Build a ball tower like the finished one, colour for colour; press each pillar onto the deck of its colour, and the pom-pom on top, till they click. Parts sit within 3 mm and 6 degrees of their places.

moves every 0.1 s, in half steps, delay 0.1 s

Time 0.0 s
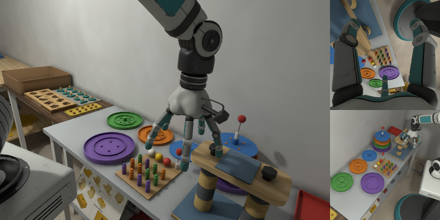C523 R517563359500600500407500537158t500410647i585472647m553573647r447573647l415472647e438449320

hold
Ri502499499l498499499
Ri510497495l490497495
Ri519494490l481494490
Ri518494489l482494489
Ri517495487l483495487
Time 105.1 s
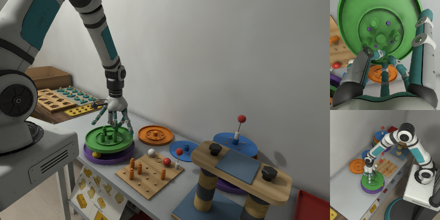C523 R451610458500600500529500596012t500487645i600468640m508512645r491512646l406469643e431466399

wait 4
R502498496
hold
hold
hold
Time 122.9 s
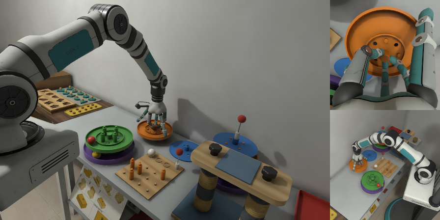C523 R495619486500600501565499576018t500483645i600467640m510514646r490514646l400468640e453494415

R439420453t500523484m487483487r513481486
R428432444t500523485
R420446439
R418454437
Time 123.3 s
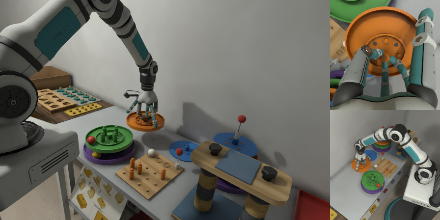C523 R480604475501600501565499576018t500483645i600467640m510514645r490514646l400468640e443475405

R416464437
R415470434
R411478432
R413488432
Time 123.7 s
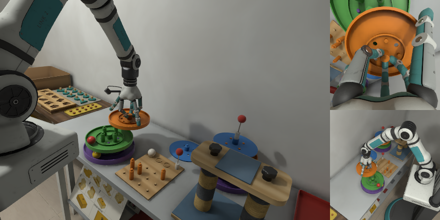C523 R461598461501600501565499576018t500483645i600467640m510514645r490514646l400468640e433463394

R420500437
R433512447
R457518465
R480520482
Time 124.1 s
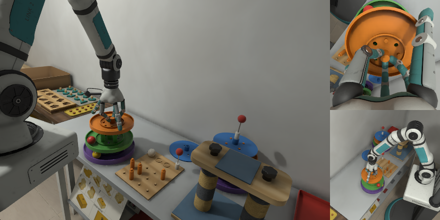C523 R446600450501600501565499576018t500483645i600467640m510514645r490514646l400468640e426459388

R495512493
hold
hold
R500496496
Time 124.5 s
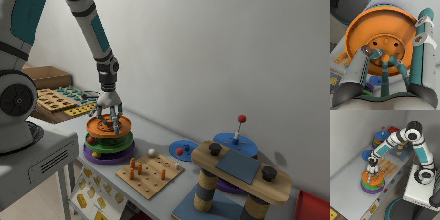C523 R445602450500600500565500576018t500483645i600467640m510514645r490514646l400468640e426459389

hold
Rt500522485m486484487r513480486
hold
hold
hold
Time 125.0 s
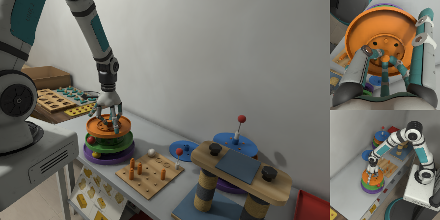C523 R445602450500600500565500576018t500483645i600467640m510514645r490514646l400468640e426459389

hold
R502498498
hold
R502498496
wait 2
R500508498500502500500
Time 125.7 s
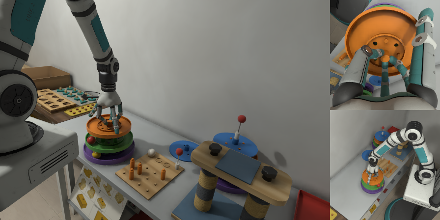C523 R445602450500600500565500576018t500483645i600467640m510514645r490514646l400468640e427459389

R500518498500506500500
R500518498
R500514498
R500512496
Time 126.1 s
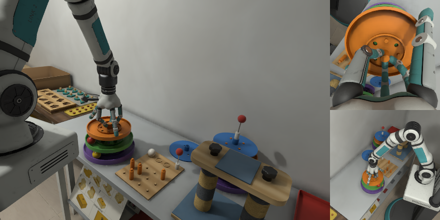C523 R445605450500600500567500574018t500483645i600467640m510514645r490514646l400468640e427461392

R500508496
R500504496
hold
hold
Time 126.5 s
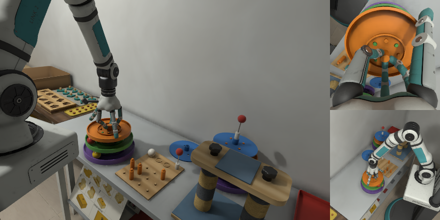C523 R445607450500600500567500574018t500483645i600467640m510514645r490514646l400468640e428461393

R500500498t500512493m493492494r507489493
Rt500500501m500499500r500499500
R500498496t500499500m500501500r500501500
Rm500501500r500501500
R500500496t500500499
R500498498t500499499m500501499r499500499
R500488498t500496499m502503499r498503499
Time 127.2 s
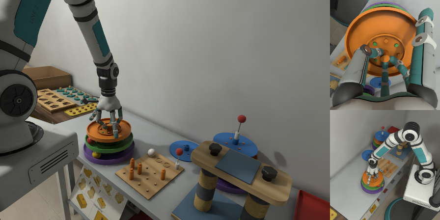C523 R445607450500600500567500574022t500481646i600467640m511516646r489516647l400468640e428461393

R503476494m503503499r497503499
R512462483t500498500i501500499m502502500r498503500l499500499
R524454468t500498502i513496489m501501502r500500501l487496489
R542462442t500501502m499499502r502498501
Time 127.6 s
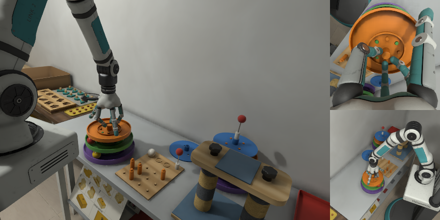C523 R447601448500600500567500574029t500478645i600467640m513518645r486519646l400468640e427458386

R557480420t500502501m499498501r502497500
R564498408t500502499m499498499
R566510407t500510495i501500499m494492495r506492495l502501502
R564520406t500501500i502499498m499499500r501499500l499500499
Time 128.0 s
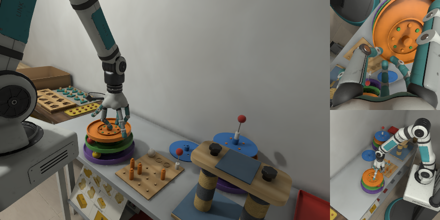C523 R459598431500600501567500574025t500480646i611464631m512517646r488516646l388464630e430454375

R564528408t500502499m498498499r502498499l500499500
R562538412t500499501i503499497m501501501r499501501l499499499
R559548418t500498501m502502501r498502501
R550560431t500496502m503503502r497504502l499500499
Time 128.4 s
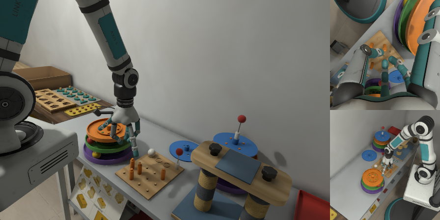C523 R472605412500600501567500574018t500483645i612463630m510514645r490513645l388463630e438455373

R536564448l499500499
R521552470
R509536487
R501518494
